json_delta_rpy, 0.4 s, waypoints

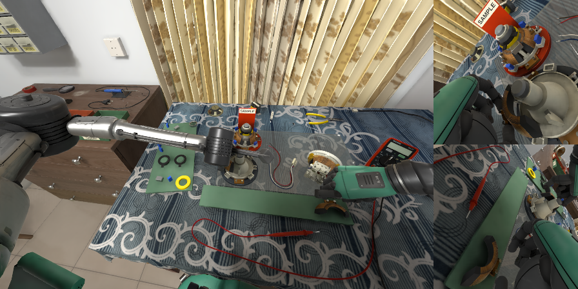R 437 -183 37, 20 7 -98, -17 99 3, 23, tips 17 21 106, 17 73 107, 6 44 74, -10 40 66, -22 40 59. L 473 135 48, 0 17 -99, -99 -16 -3, 11, tips 18 -29 106, 18 -65 107, 6 -45 63, -10 -43 56, -22 -41 51. Base. Head 18 36. Camera 172 27 473, 63 25 -73, 30 -95 -6

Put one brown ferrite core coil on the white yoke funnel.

{"right": {"position": {"x": 0.0, "y": -0.1, "z": -0.1}, "grip": 0.23, "thumb": {"thumb_x": 0.0, "thumb_y": -0.1, "thumb_z": 0.0}, "index": {"index_x": 0.0, "index_y": 0.1, "index_z": 0.0}, "middle": {"middle_x": 0.0, "middle_y": -0.4, "middle_z": -0.5}, "ring": {"ring_x": 0.0, "ring_y": -0.1, "ring_z": 0.0}, "little": {"little_x": 0.2, "little_y": 0.0, "little_z": 0.1}}, "left": {"position": {"x": 1.4, "y": -9.1, "z": -14.2}, "rotation": {"roll": 0.6, "pitch": -0.3, "yaw": 0.5}, "grip": 0.00, "thumb": {"thumb_x": 2.8, "thumb_y": -24.3, "thumb_z": -14.6}, "index": {"index_x": 4.2, "index_y": 24.2, "index_z": -15.1}, "middle": {"middle_x": 0.0, "middle_y": 0.3, "middle_z": 0.1}, "ring": {"ring_x": -0.2, "ring_y": -0.3, "ring_z": -0.1}, "little": {"little_x": 0.4, "little_y": 0.0, "little_z": -0.1}}, "base": {"forward": 0.1, "left": 0.0, "turn_left": 0.0}}
